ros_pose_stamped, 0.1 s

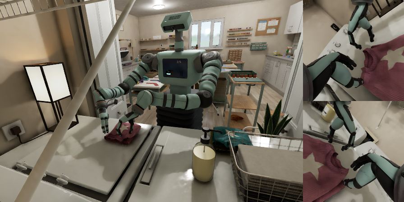R 614 -125 76, 13 17 -98, 66 72 21, 37, tips 12 14 105, 18 64 105, 4 64 105. L 586 -20 75, 16 -6 -98, -89 42 -17, 37, tips 12 -14 104, 18 -64 105, 3 -64 105. Base. Camera 1015 464 470, -76 -55 -35, -57 82 -6
right_pose: {position: {x: 0.6137, y: -0.1254, z: 0.0755}, orientation: {x: 0.361, y: 0.927, z: 0.102, w: 0.030}}
right_gripper: {position: 0.0375}
right_thumb: {thumb_x: 0.0123, thumb_y: 0.0141, thumb_z: 0.1046}
right_index: {index_x: 0.0180, index_y: 0.0642, index_z: 0.1050}
right_middle: {middle_x: 0.0038, middle_y: 0.0641, middle_z: 0.1053}
left_pose: {position: {x: 0.5857, y: -0.0195, z: 0.0747}, orientation: {x: -0.532, y: 0.842, z: -0.070, w: 0.053}}
left_gripper: {position: 0.0373}
left_thumb: {thumb_x: 0.0123, thumb_y: -0.0141, thumb_z: 0.1043}
left_index: {index_x: 0.0178, index_y: -0.0640, index_z: 0.1053}
left_middle: {middle_x: 0.0031, middle_y: -0.0640, middle_z: 0.1052}
base: {forward: 0.0000, left: 0.0000, turn_left: 0.000}

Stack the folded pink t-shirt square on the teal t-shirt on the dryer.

right_pose: {position: {x: 0.6150, y: -0.1265, z: 0.0794}, orientation: {x: 0.393, y: 0.916, z: 0.081, w: 0.010}}
right_gripper: {position: 0.0374}
right_thumb: {thumb_x: 0.0123, thumb_y: 0.0134, thumb_z: 0.1044}
right_index: {index_x: 0.0180, index_y: 0.0641, index_z: 0.1050}
right_middle: {middle_x: 0.0039, middle_y: 0.0642, middle_z: 0.1053}
left_pose: {position: {x: 0.5868, y: -0.0178, z: 0.0793}, orientation: {x: -0.574, y: 0.816, z: -0.060, w: 0.033}}
left_gripper: {position: 0.0376}
left_thumb: {thumb_x: 0.0123, thumb_y: -0.0139, thumb_z: 0.1044}
left_index: {index_x: 0.0175, index_y: -0.0646, index_z: 0.1050}
left_middle: {middle_x: 0.0035, middle_y: -0.0644, middle_z: 0.1059}
base: {forward: 0.0001, left: 0.0001, turn_left: 0.000}
